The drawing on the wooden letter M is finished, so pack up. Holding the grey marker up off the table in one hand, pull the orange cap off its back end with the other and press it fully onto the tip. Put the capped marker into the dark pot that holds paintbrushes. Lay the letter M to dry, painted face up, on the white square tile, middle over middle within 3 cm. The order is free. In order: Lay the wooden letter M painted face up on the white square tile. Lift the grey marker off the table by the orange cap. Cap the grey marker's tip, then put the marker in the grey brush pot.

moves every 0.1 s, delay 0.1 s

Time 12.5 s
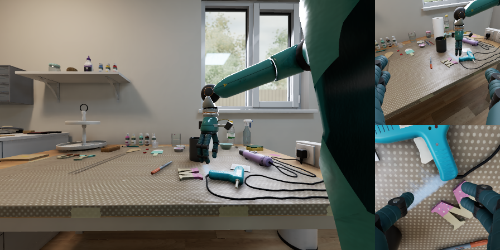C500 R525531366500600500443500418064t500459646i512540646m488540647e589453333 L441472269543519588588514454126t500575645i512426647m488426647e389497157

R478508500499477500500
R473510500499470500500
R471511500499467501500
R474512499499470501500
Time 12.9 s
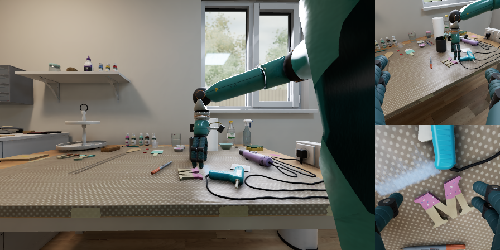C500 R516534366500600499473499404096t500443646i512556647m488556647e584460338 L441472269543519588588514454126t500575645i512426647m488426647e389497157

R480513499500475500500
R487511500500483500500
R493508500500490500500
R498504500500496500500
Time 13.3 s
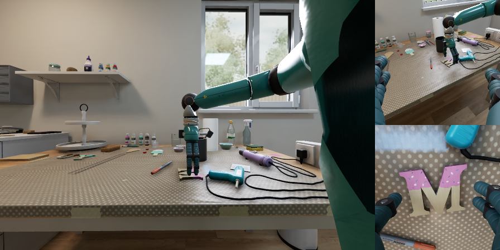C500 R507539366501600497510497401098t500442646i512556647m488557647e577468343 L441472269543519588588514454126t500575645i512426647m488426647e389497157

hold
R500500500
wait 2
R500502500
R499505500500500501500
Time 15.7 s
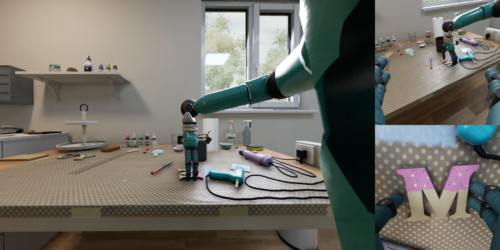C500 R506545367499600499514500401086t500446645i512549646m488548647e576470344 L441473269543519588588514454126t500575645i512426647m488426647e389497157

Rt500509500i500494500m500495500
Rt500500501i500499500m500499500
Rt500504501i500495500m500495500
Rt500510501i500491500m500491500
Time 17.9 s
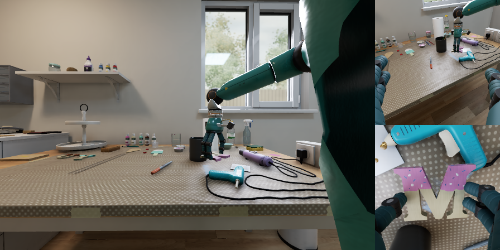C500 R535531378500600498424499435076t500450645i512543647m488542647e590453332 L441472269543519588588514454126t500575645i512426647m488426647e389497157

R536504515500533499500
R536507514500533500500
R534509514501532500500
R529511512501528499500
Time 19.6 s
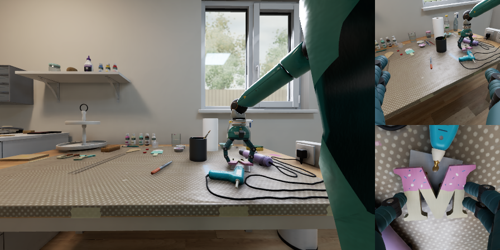C500 R561540388499600499402499519076t500449645i512543647m488542647e593449328 L441472269543519588588514454126t500575645i512426647m488426647e389497157

R499505498
R500505500
R500506500
R500506500
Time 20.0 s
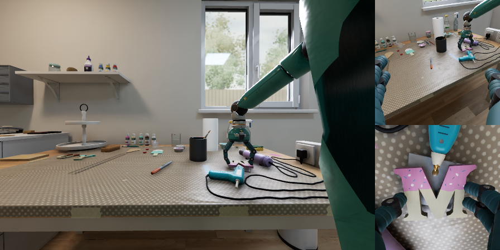C500 R561542387499600499402499519076t500449645i512543647m488542647e593449329 L441473269543519588588514454126t500575645i512426647m488426647e389497157

R500506500
R500505500
R500506500
R500500500
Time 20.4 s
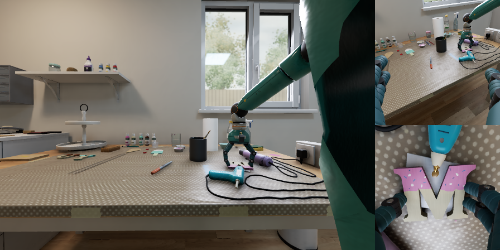C500 R561544387499600500402499519076t500449645i512543647m488542647e592450329 L441472269543519588588514454126t500575645i512426647m488426647e389497157

hold
hold
hold
hold
hold
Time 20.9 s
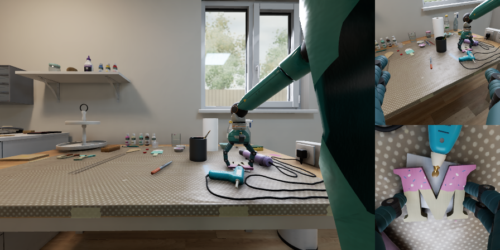C500 R561544387499600499402499519076t500449645i512543647m488542647e592450329 L441472269543519588588514454126t500575645i512426647m488426647e389497157

Rt500508501i500494500m500494500
Rt500503502i500502502m500503502
Rt500491503i500517503m500518503
Rt500478500i500523501m500523501
Ri500524498m500525498
Ri500516497m500516497
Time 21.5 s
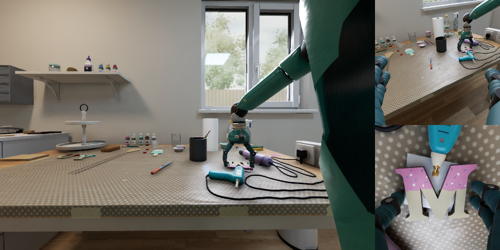C500 R561543387499600499402499519102t500440648i512558650m488558650e592450329 L441473269543519588588514454126t500575645i512426647m488426647e389497157

Rt500494499
Rt500496499
Rt500496499
Rt500499500
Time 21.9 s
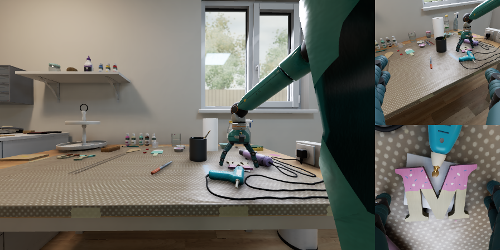C500 R561544387499600499402499519126t500426646i512574647m488573647e592450329 L441472269543519588588514454126t500575645i512426647m488426647e389497157

hold
Rt500501500
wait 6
R500494500500499500500 L500502503498499497500t500492500i500509500m500509500
R499488499501497500500 L500505507495497494500t500488500i500512500m500512500
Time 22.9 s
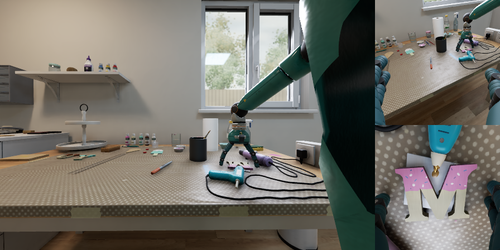C500 R561544387499600499402499519126t500425646i512574647m488574647e592450329 L441473269543519588588514454126t500575645i512426647m488426647e389497157

R496483498502492500500 L500509513491494490500t500489500i500511500m500511500
R492480497503487501500t500504500i500496500m500496500 L500513519487492486500t500491500i500511500m500511500
R485480496505480502500t500512500i500488500m500488500 L500516524484490481500t500493500i500511500m500511500
R480481495506474502500t500512500i500489500 L500519527481488478500t500494500i500511500m500511500
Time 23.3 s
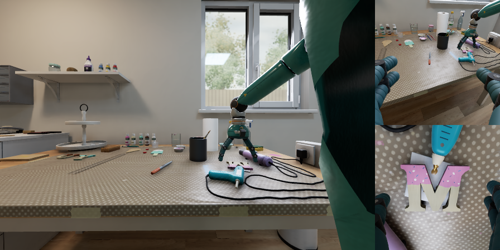C500 R559537386499600502400499507126t500426646i512573647m488572647e593446327 L441476275539524589592496461104t500562646i512440647m488440647e387495163

R476485493507471501500t500510499i500490499m500491499 L500520528481488478500t500494500i500511500m500511500
R473488492508469502500t500507499i500490499m500490499 L499520528481487478500t500494499i500511496m500511496
R472490492508469501500t500506500i500489500m500490500 L500519528481485478500t500493500i500511492m500511492
R471491492508469500500t500506500i500488500m500489500 L500519529482484478500t500492500i500513485m500513485
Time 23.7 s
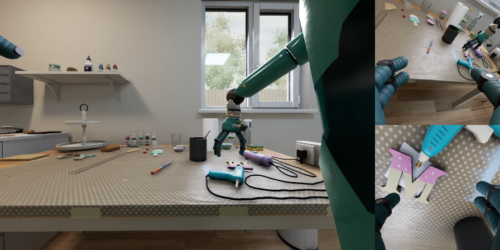C500 R549530384494599511406498465100t500440645i512557647m488558647e594441323 L440485287533537587589457484082t500554646i512455646m488455646e385499180

R471494491509470500500t500506500i500488497m500488498 L500520529483483479500t500491497i500512488m500512488
R471496491510470499500t500507500i500488493m500489495e502503500 L500520528484482479500t500491493i500511492m500511492
R471498491510470498500t500508500i500487486m500488488 L500518527485482480500t500491489i500510497m500510497
R470500491510470497500t500509498i500488487m500488486 L500517526485483481500t500488487i500506499m500506499
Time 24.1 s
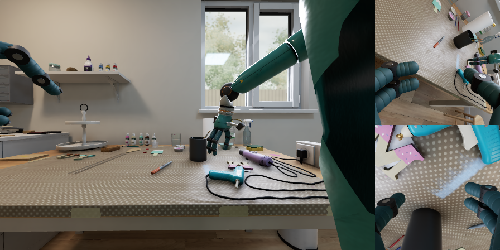C500 R536527380488597520432507427078t500448645i512542643m488543645e595441322 L440494299526549583570431519055t500543643i512471632m488471632e388503198

R470501491511470497500t500509495i500489492m500489490 L500515521487485484500t500489491i500504500m500504500
R470501491511471496500t500509491i500490497m500490495 L499512516491489488500t500492495
R471501490511472495500t500511487i500494499m500490498 L499507509495493493500t500494498
R470501490512471495500t500511489i500494499m500494499 L500503505497496496500t500495500
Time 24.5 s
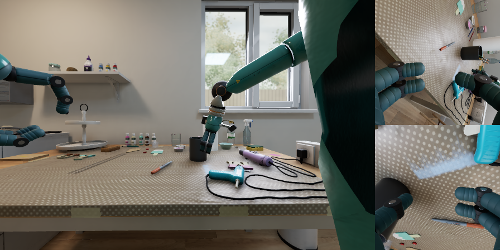C500 R523527377482594529471523407051t500460640i512527631m488528631e594444325 L440501309522559578545423546035t500529630i512477631m488477631e392506209

R471501491513471494500t500509494i500495500m500495500 L500501502t500495500
R470501491514471494500t500506498 Lt500497500
R470501491513472493500t500505499i500498500
R471501491514473492500t500505500
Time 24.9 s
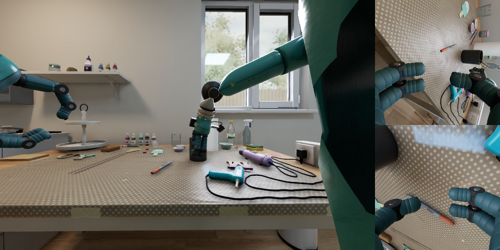C500 R510527373476589538516542411032t500472630i512521631m488521631e591449330 L439502310521560577540423549029t500523630i512478631m488478631e393506211

R470503491515473492500t500504499i500499499
R470505491515473491500t500505499i500498499m500498499
R470506492515474490500t500501500i500499500m500499500
R472507492515475490500t500501500i500499500m500498499e480526515
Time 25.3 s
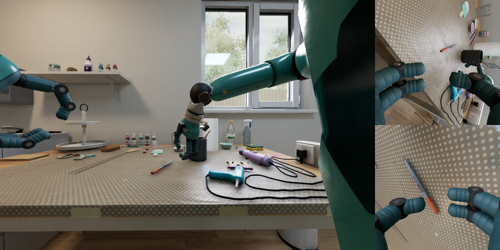C500 R496528370471584546555554436026t500477629i512519630m488520631e586460337 L439502310521560577540423549028t500523629i512478631m488478631e393506211

R475506492514478491500i500501500m500501500e482520512
R478505493513481493500t500501500m500501500
R485504495509486495500
R491502497505491497500
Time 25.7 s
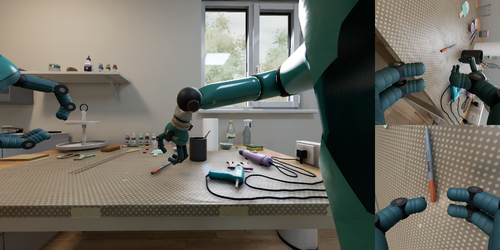C500 R485530366466578552579554470024t500478629i512519630m488520630e578470342 L439502310521560577540423549028t500523629i512478631m488478631e393506211

R495501499502496498500
R498501500501499499500
hold
hold
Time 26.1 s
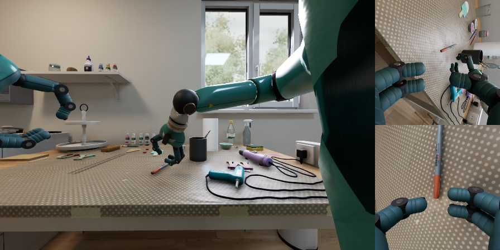C500 R482531366464577553583552480024t500479629i512520630m488520630e576472343 L439502310521560577540423549028t500523629i512478631m488478631e393506211

R499502502497500498500
R496504504493500496500
R493507507488500492500
R490511509483500489500
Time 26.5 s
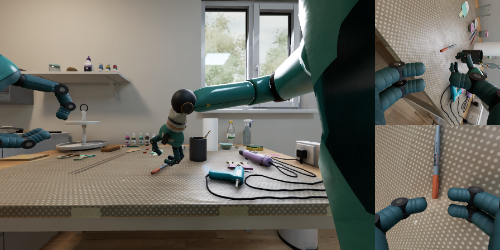C500 R481532367467580549584549477024t500479629i512520630m488520630e574473344 L439502310521560577540423549028t500523629i512478631m488478631e393506211

R487514512479500486500
R485516513476500484500
R486516511478500485500
R489515509482500487500
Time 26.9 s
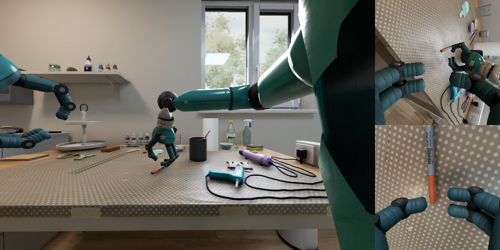C500 R477538370485596522592522466024t500479629i512520630m488520630e560480348 L439502310521560577540423549028t500523629i512478631m488478631e393506211

R494511506487500491500
R497507504492500495500
R499504502
hold
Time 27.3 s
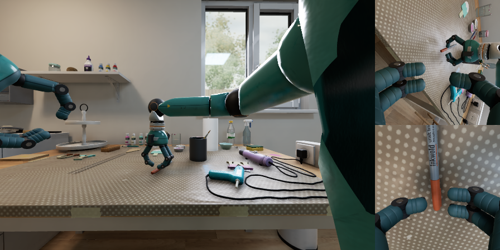C500 R474543372499600500593501464024t500479629i512520630m488520630e546485349 L439502310521560577540423549028t500523629i512478631m488478631e393506211

hold
hold
R500501500
R500503499
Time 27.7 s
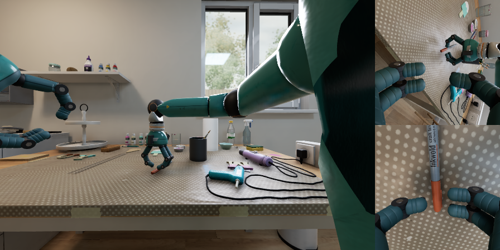C500 R474544372499600500593500464024t500479629i512520630m488520630e545485349 L439502310521560577540423549028t500523629i512478631m488478631e393506211

R501505498
R501506497
R500505498
R500505500
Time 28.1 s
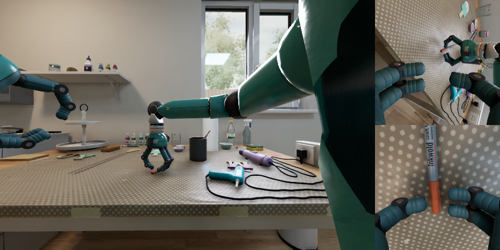C500 R474546371499600500593501464024t500479629i512520630m488520630e546485349 L439502310521560577540423549028t500523629i512478631m488478631e393506211

R500506500
R500506500
R500506500
R500506500
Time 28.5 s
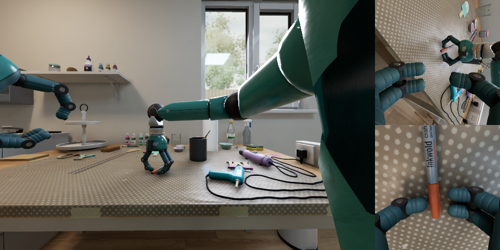C500 R474548371499600500593501464024t500479629i512520630m488520630e546487349 L439502310521560577540423549028t500523629i512478631m488478631e393506211

R500500500i500500501
Rm500500501
hold
Ri500501501
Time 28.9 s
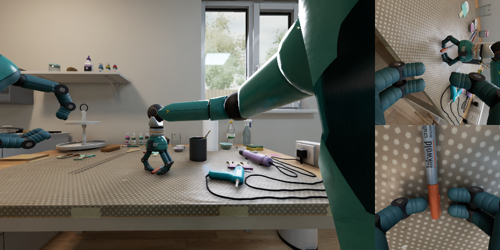C500 R474548371500600500593500464024t500479629i512520630m488520630e546487349 L439502310521560577540423549028t500523629i512478631m488478631e393506211

hold
Ri500501501
Rt500502500i500498501m500498500
Rt500505500i500495500m500495500
hold
Rt500504500i500495500m500495500
Ri500495500m500495500
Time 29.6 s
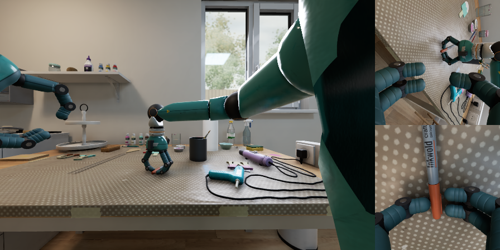C500 R474548371499600500593500464016t500483629i512515630m488516630e546487349 L439502310521560577540423549028t500523629i512478631m488478631e393506211

Rt500503500m500495500
Rt500498500i500495500m500495500
Rt500500499i500499499m500499499
Rt500507496i500495497m500495497
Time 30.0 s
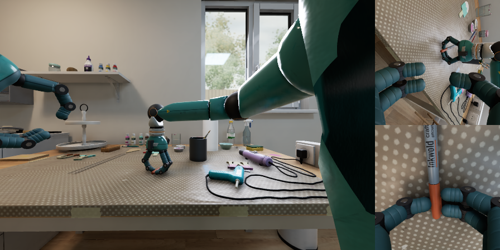C500 R474548371499600500593501464011t500483630i512511630m488511631e546487349 L439502310521560577540423549028t500523629i512478631m488478631e393506211

Rt500514492i500492495m500492495
Rt500515491i500490494m500490494
Rt500513493i500488494m500488494
Ri500488494m500488494
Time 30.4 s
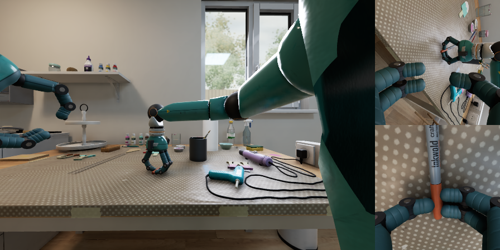C500 R474548371499600500593501464006t500488627i512510629m488511629e546487349 L439502310521560577540423549028t500523629i512478631m488478631e393506211

Rt500512493
hold
hold
R500496500 L501501501
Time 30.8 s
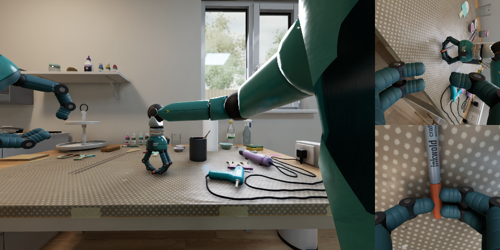C500 R474548371499600500593501464005t500488628i512510629m488510630e546487349 L439502310521560577540423549028t500523629i512478631m488478631e393506211

R500491500499502500500 L502501502
R498483499498506501500 L504502505
R496477496496510501500 L507503506
R491474492494515502500 L509504508
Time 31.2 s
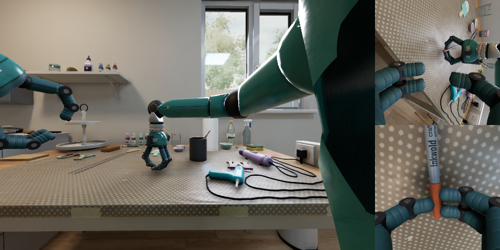C500 R474543371498600498591501458005t500488628i512510629m488510629e546485349 L441503312521560577540423549028t500523629i512478631m488478631e393506212

R487475488492521503500 L509504510
R484478483490525503500 L509505510
R481480480489527503500 L510505510
R480482478488527503500 L510505510
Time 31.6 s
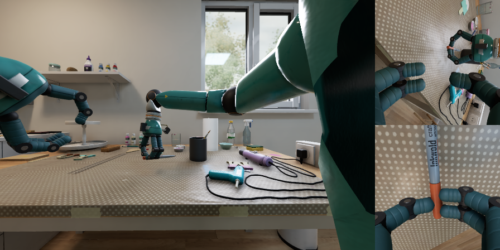C500 R467533364491599487573497431005t500488628i512510629m488510629e544483349 L445505316521560577540423549028t500523629i512478631m488478631e396507216

R479482478488527503500 L510505510
R480482479487527501500 L510505510
R479482478486526500500 L510505510
R479482478485526499500 L510505510
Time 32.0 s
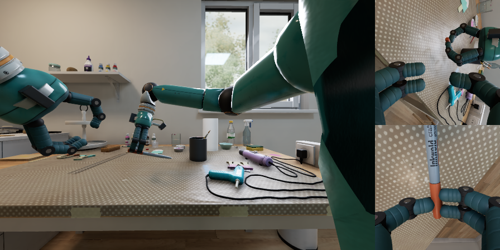C500 R457524353479594473536482408005t500488628i512510629m488510629e540483349 L450507321521560577540423549028t500523629i512478631m488478631e399509222

R479482478484526498500 L510505510
R480483479483525497500 L510505510
R480483479483525497500 L510505510
R482484481485523498500 L509504509
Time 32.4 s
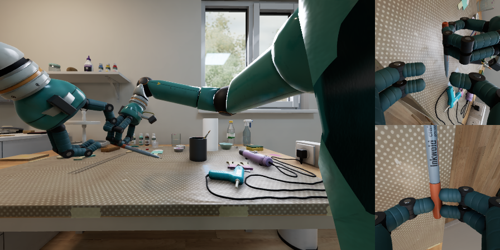C500 R449517345471588462503461408005t500488628i512510629m488510629e537483349 L454509325521560577540423549028t500523629i512478631m488478631e402509226

R484486483487519498500 L508504508
R489490487490514498500 L506503506
R493493492494510499500 L503502504
R496496496497505500500
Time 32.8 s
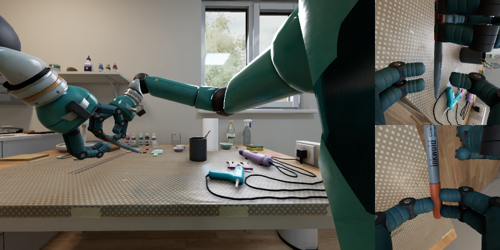C500 R442511338463582456479447418005t500488628i512510629m488510629e535483349 L456511328521560577540423549028t500523629i512478631m488478631e405510229

R499499499 L501500500
R500500500499500500500
hold
hold
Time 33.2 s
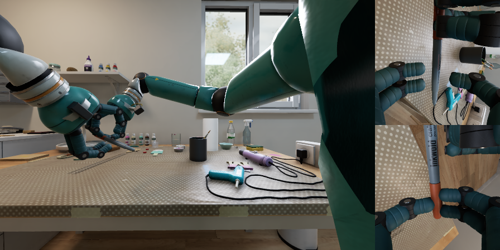C500 R442511337462581456476445420005t500488628i512510629m488510629e535483349 L457511328521560577540423549028t500523629i512478631m488478631e405510229

R500501500
Lt500498500i500502500m500502500
L500502501t500498499i500503499m500503499
L500504503t500499500i500502500m500502500
L501507505500499501500t500497499i500503499m500503499
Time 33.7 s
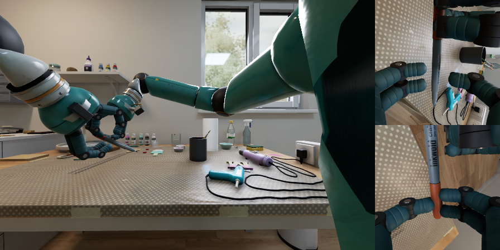C500 R442511337462581456476445420005t500488628i512510629m488510629e535483349 L457511328521560577540423549025t500522629i512480630m488480630e405510229

L502509507t500500501i500500501m500500501
L502508507
L501505505i500499500m500499500
L501502503
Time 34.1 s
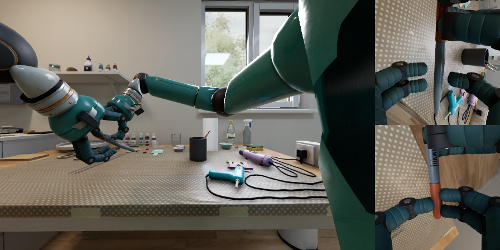C500 R442511337462581456476445420005t500488628i512510629m488510629e535483349 L457514331520560577541423549024t500521630i512480631m488480631e407511230

hold
hold
Lt500497499i500502500m500502500
Lt500494499i500505500m500505500
hold
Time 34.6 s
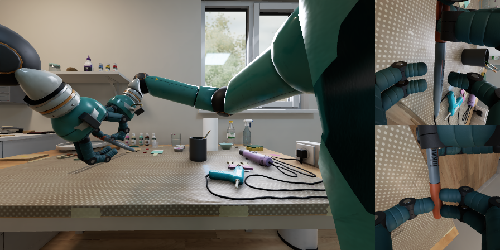C500 R442511337462581456476445420005t500488628i512510630m488510630e535483349 L458515332520560577541423549022t500520630i512481630m488481630e407511231

Li500505500m500505500
Lt500498500i500505500m500505500
Lt500498500i500505500m500505500
Lt500497500i500505500m500505500
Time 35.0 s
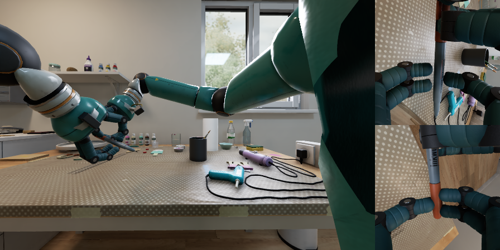C500 R442511337462581456476445420005t500488628i512510630m488510630e535483349 L458515332520560577541423549011t500515629i512487630m488487630e407511231

Lt500496500i500505500m500505500
Lt500499499i500501499m500501499
Lt500494495i500505496m500505496
Lt500488491i500510493m500510493
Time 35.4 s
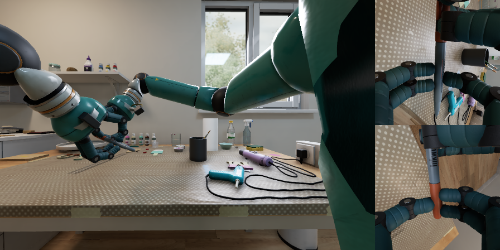C500 R442511337462581456476445420005t500488628i512509630m488510630e535483349 L458515332520560577541423549008t500514630i512489631m488489631e407511231

Ri500488493 Lt500486491i500511493m500511493
Lt500487492
Lt500487492i500512494m500512494
Lt500487492
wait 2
R498499501
R495499502
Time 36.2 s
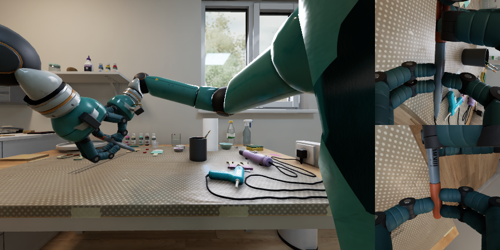C500 R442511337462581456476445420005t500488628i512509630m488510630e535483349 L458515332520560577541423549005t500513628i512490630m488490630e407511231

R493498503
R491498504
R489498505501500500500
R488497506
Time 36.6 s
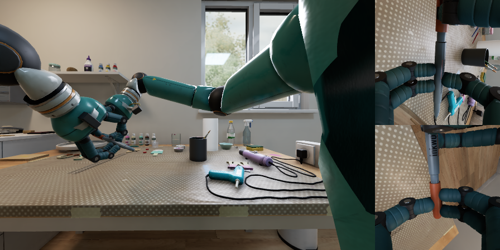C500 R439510338462581456476445420005t500488628i512509630m488510630e532483348 L458515332520560577541423549005t500513628i512490630m488490630e407511231

R487496506
R486496506
R488498505
R492498503
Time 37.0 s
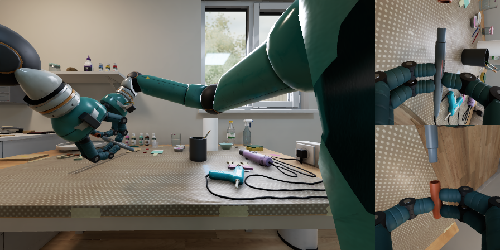C500 R433509341462581456476445420005t500488628i512509630m488510630e525481347 L458515332520560577541423549005t500513628i512490630m488490630e407511231

R496499501
hold
hold
L500500500503508510500
